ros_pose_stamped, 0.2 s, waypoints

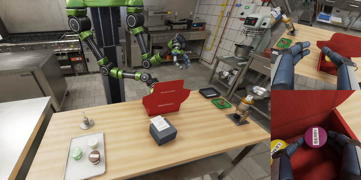R 626 148 39, 66 -31 -68, -42 -91 0, 60, tips 0 -40 145, 12 38 147, -12 38 146. L 597 362 308, 82 0 -58, 0 -100 0, 30, tips 0 24 146, 12 -23 146, -12 -23 146. Base. Camera 1188 -241 672, -75 31 -58, 39 92 -1
right_pose: {position: {x: 0.6262, y: 0.1478, z: 0.0394}, orientation: {x: 0.896, y: -0.196, z: 0.388, w: 0.087}}
right_gripper: {position: 0.0602}
right_thumb: {thumb_x: 0.0000, thumb_y: -0.0395, thumb_z: 0.1455}
right_index: {index_x: 0.0115, index_y: 0.0379, index_z: 0.1468}
right_middle: {middle_x: -0.0115, middle_y: 0.0377, middle_z: 0.1465}
left_pose: {position: {x: 0.5974, y: 0.3620, z: 0.3078}, orientation: {x: -0.888, y: -0.001, z: -0.461, w: 0.002}}
left_gripper: {position: 0.0297}
left_thumb: {thumb_x: 0.0000, thumb_y: 0.0243, thumb_z: 0.1458}
left_index: {index_x: 0.0115, index_y: -0.0226, index_z: 0.1464}
left_middle: {middle_x: -0.0115, middle_y: -0.0226, middle_z: 0.1464}
base: {forward: 0.0000, left: 0.0000, turn_left: 0.000}

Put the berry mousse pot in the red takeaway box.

right_pose: {position: {x: 0.6259, y: 0.1473, z: 0.0429}, orientation: {x: 0.896, y: -0.196, z: 0.388, w: 0.087}}
right_gripper: {position: 0.0635}
right_thumb: {thumb_x: 0.0000, thumb_y: -0.0405, thumb_z: 0.1455}
right_index: {index_x: 0.0115, index_y: 0.0401, index_z: 0.1468}
right_middle: {middle_x: -0.0115, middle_y: 0.0394, middle_z: 0.1464}
left_pose: {position: {x: 0.5973, y: 0.3617, z: 0.3080}, orientation: {x: -0.888, y: -0.001, z: -0.460, w: 0.003}}
left_gripper: {position: 0.0300}
left_thumb: {thumb_x: 0.0000, thumb_y: 0.0246, thumb_z: 0.1458}
left_index: {index_x: 0.0115, index_y: -0.0229, index_z: 0.1470}
left_middle: {middle_x: -0.0115, middle_y: -0.0229, middle_z: 0.1470}
